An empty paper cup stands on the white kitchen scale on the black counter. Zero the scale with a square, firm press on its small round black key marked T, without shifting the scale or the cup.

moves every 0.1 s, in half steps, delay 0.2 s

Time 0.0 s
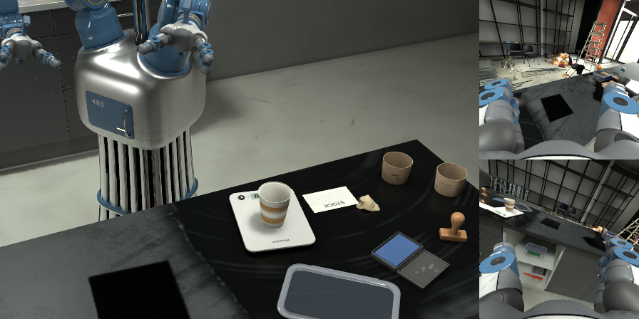C536 R365706646546507412416473454115t500428616i515570617m485570617e335632727 L471662571486507401402484512114t500572616i515429617m485429617e487617690

hold
L504506500502500496500
L510514498504500490500
L516526495507502484500
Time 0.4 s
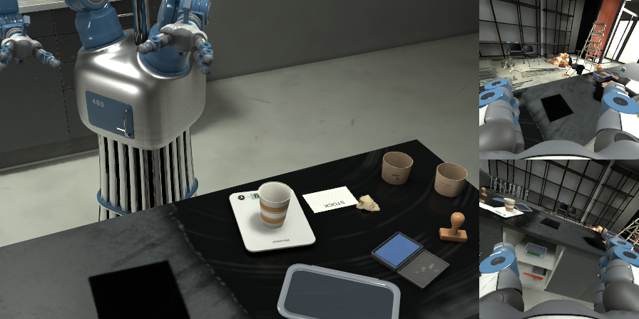C536 R365706646546507412416473454115t500428616i515570617m485570617e335632727 L471662571486507401402484512114t500572616i515429617m485429617e487617690

L522536495509504478500
L528544493511504471500
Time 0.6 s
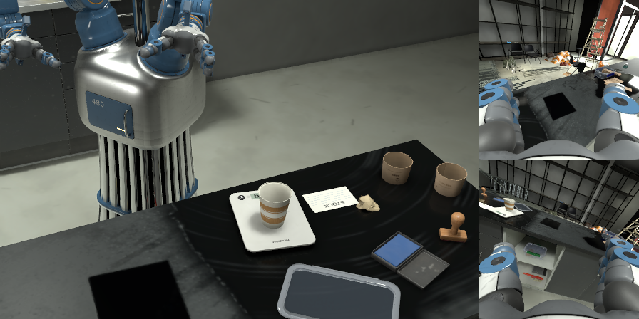C536 R365706646546507412416473454115t500428616i515570617m485570617e335632727 L472664571487510401401489512114t500572616i515429617m485429617e487617690

L532552492512506467500
L534556492514508465500
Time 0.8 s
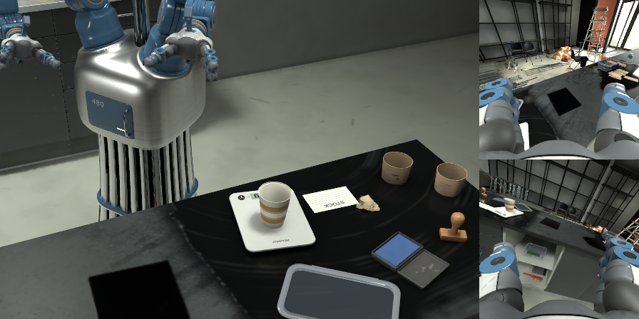C536 R365706646546507412416473454115t500428616i515570617m485570617e335632727 L475669570486514402401498514114t500572616i515429617m485429617e487618688

L534556490514508465500
L534556490512508467500
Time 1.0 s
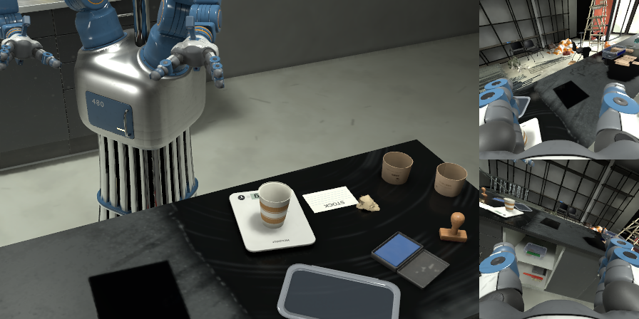C536 R365706646546507412416473454115t500428616i515570617m485570617e335632727 L478675569486521403402510517114t500572616i515429617m485429617e488618686

L534556492512510467500
L534556492512512465500
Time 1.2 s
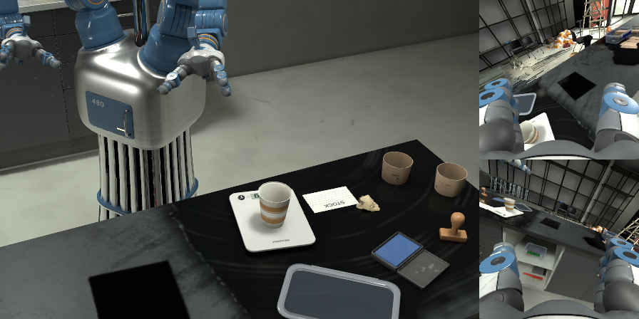C536 R365706646546507412416473454115t500428616i515570617m485570617e335632727 L481679568486526405404519519114t500572616i515429617m485429617e488619683

L534558492512512467500
L534556490510514467500
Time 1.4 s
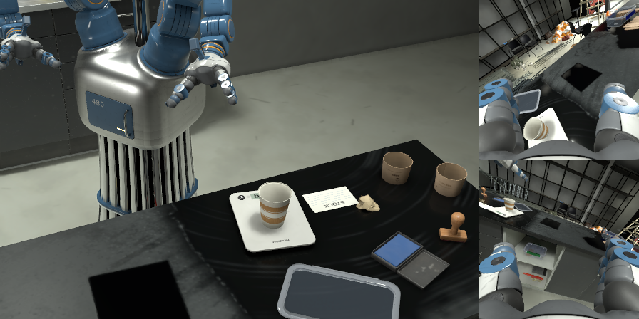C536 R365706646546507412416473454115t500428616i515570617m485570617e335632727 L486687567486534407409533526114t500572616i515429617m485429617e489621679

L532556490510514467500
L532556492510514467500
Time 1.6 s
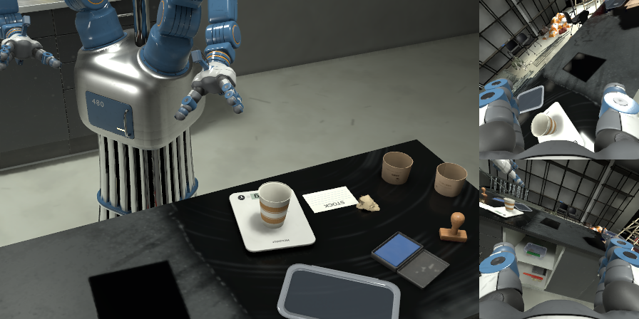C536 R365706646546507412416473454115t500428616i515570617m485570617e335632727 L489693566486540409415542531114t500572616i515429617m485429617e490622676

L530556493510516467500
L528554493511518469500
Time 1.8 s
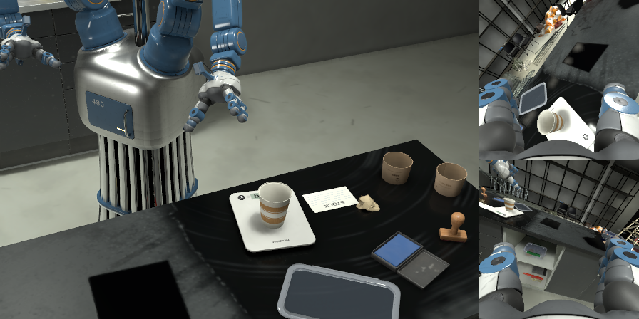C536 R365706646546507412416473454115t500428616i515570617m485570617e335632727 L493700565486545412423552538114t500572616i515429617m485429617e491624672

L530552493511518469500
L530552493511518469500
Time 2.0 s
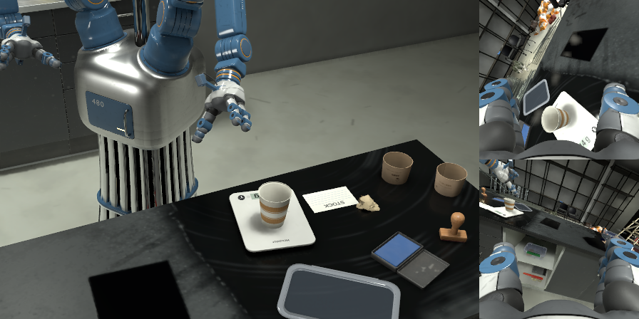C536 R365706646546507412416473454115t500428616i515570617m485570617e335632727 L496706564486550414433559545114t500572616i515429617m485429617e492626668

L526552493511520469500
L524550495509520470500
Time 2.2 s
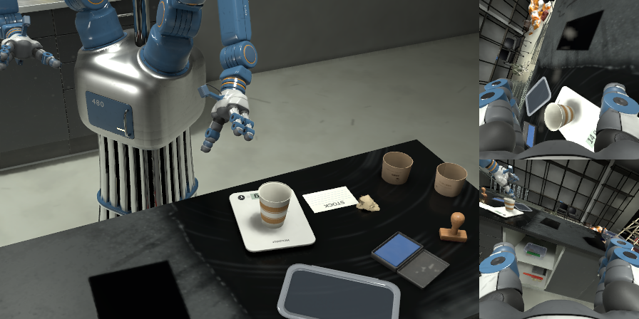C536 R365706646546507412416473454115t500428616i515570617m485570617e335632727 L499711563487554417443564551114t500572616i515429617m485429617e493629664

L524548495509520472500
L522546495509522472500
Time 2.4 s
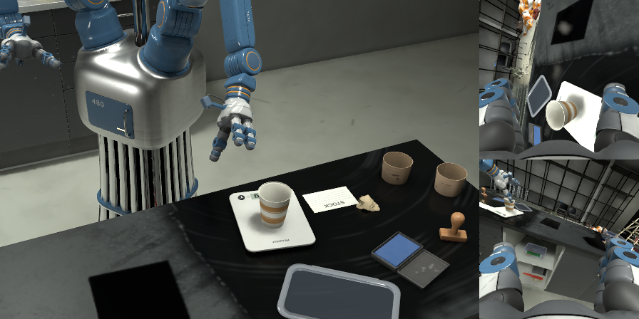C536 R365706646546507412416473454115t500428616i515570617m485570617e335632727 L502717562487559420455568558114t500572616i515429617m485429617e494632661

L520544495509524472500
L518542495509524472500
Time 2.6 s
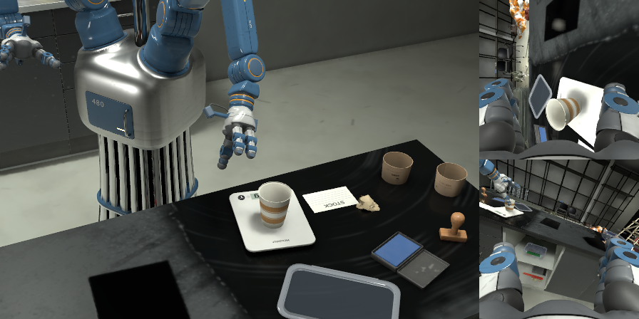C536 R365706646546507412416473454115t500428616i515570617m485570617e335632727 L504723561487563423468570563114t500572616i515429617m485429617e495634657

L516540495507524474500
L512536497507522476500
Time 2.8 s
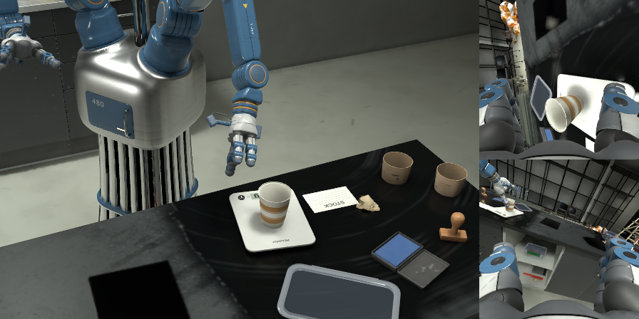C536 R365706646546507412416473454115t500428616i515570617m485570617e335632727 L507727561487567427482571568114t500572616i515429617m485429617e495637654

L510530498507520478500
L506522498505516482500
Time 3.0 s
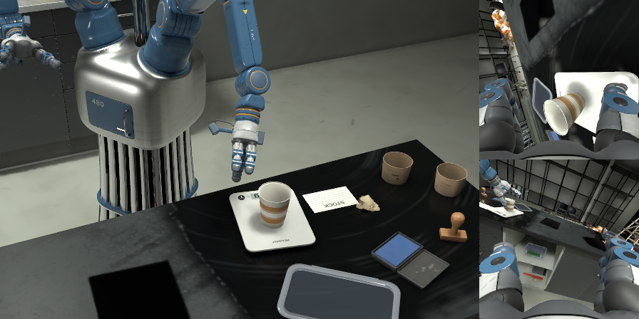C536 R365706646546507412416473454115t500428616i515570617m485570617e335632727 L508732560488570429495571571114t500572616i515429617m485429617e496640651

L504516500503512488500
L504508500502508494500
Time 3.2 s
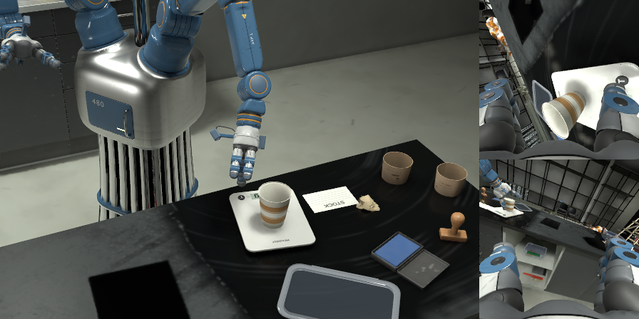C536 R365706646546507412416473454115t500428616i515570617m485570617e335632727 L509735560488572432506569572114t500572616i515429617m485429617e495642649

hold
L500500502
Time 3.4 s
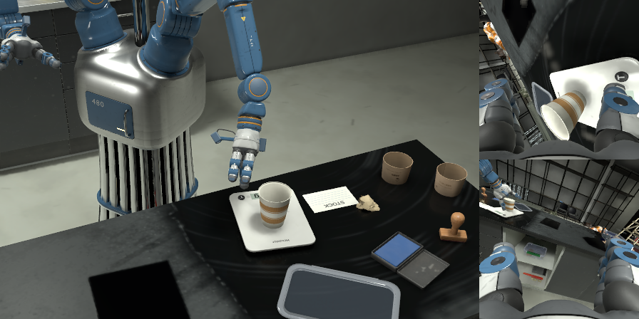C536 R365706646546507412416473454115t500428616i515570617m485570617e335632727 L509737560488574433512568573114t500572616i515429617m485429617e495643648

hold
hold
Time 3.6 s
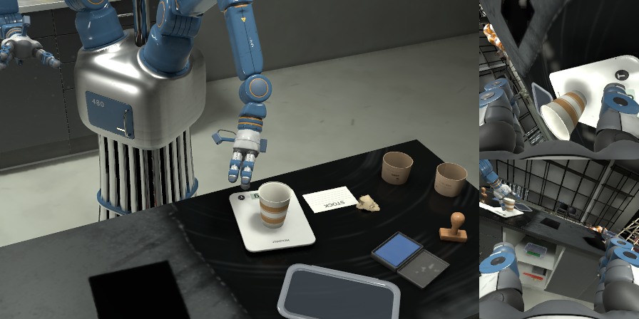C536 R365706646546507412416473454115t500428616i515570617m485570617e335632727 L510737560488574433513568573114t500572616i515429617m485429617e495643648

L498502500
L496504498
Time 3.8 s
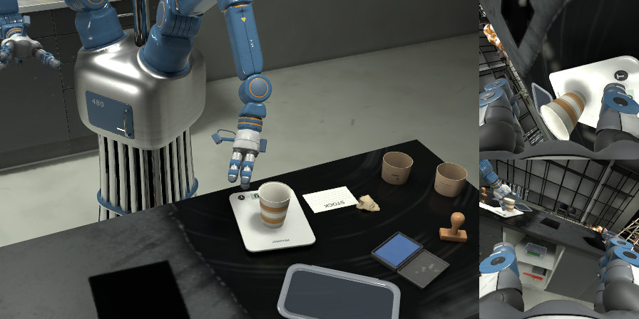C536 R365706646546507412416473454115t500428616i515570617m485570617e335632727 L510737560488574433513568573114t500572616i515429617m485429617e495643648

L494508498
L494508498
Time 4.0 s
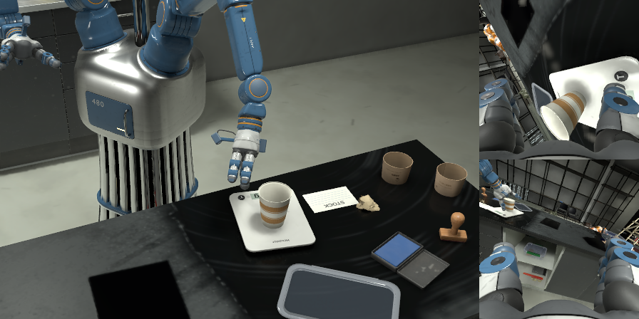C536 R365706646546507412416473454115t500428616i515570617m485570617e335632727 L509737560488574433513568573114t500572616i515429617m485429617e495643648

L494508500
L496508500
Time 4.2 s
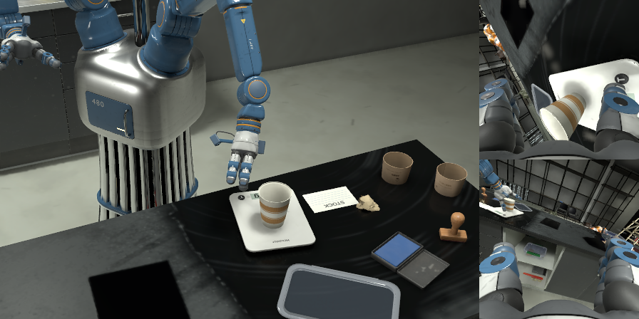C536 R365706646546507412416473454115t500428616i515570617m485570617e335632727 L508738559488574433512568573114t500572616i515429617m485429617e495644647

L496510500
L496510500
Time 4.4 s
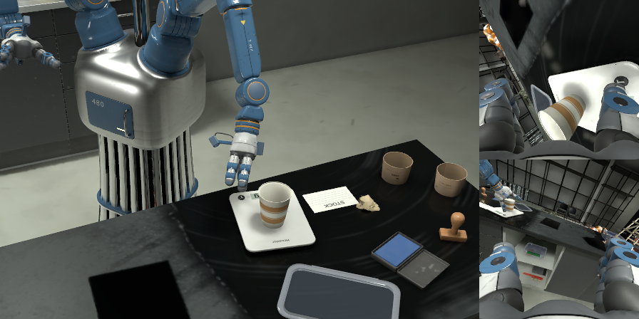C536 R365706646546507412416473454115t500428616i515570617m485570617e335632727 L508739559488574433512568573114t500572616i515429617m485429617e495644647

L496510500
L498510500
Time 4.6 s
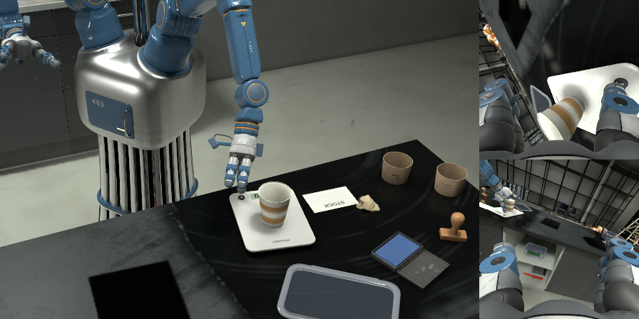C536 R365706646546507412416473454115t500428616i515570617m485570617e335632727 L507740559488574433512568573114t500572616i515429617m485429617e496645647

L500510500
L502510500
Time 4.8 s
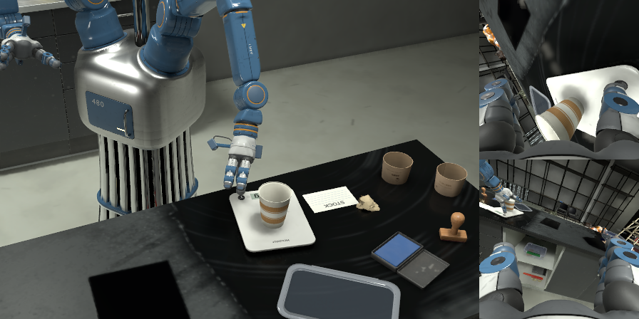C536 R365706646546507412416473454115t500428616i515570617m485570617e335632727 L507741559488574433512568573114t500572616i515429617m485429617e496645646

L502510500
L500510500
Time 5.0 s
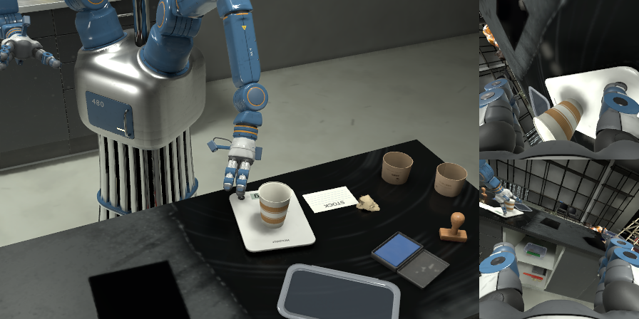C536 R365706646546507412416473454115t500428616i515570617m485570617e335632727 L507743559488574433512568573114t500572616i515429617m485429617e496646646

L500510502
L500510502
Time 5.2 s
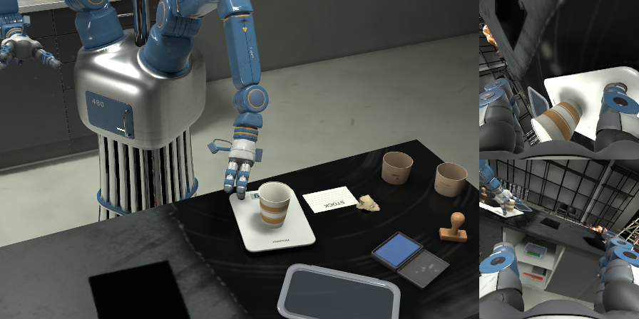C536 R365706646546507412416473454115t500428616i515570617m485570617e335632727 L507744559488574433513568573114t500572616i515429617m485429617e496647645

L500514500
L500518500
